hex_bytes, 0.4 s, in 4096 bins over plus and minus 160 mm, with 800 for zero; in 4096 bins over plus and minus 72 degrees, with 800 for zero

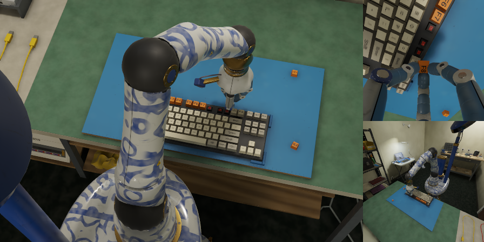R 101 1193 682, 1 100 0, 29 0 96, 9, tips 0 -15 147, 12 8 147, -6 4 146. Base. Camera 2132, -3 89 46, 100 3 0

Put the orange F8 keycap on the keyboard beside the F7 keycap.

A237108AF802802A81FFF8008008007FF7EF7F7800800800800800800
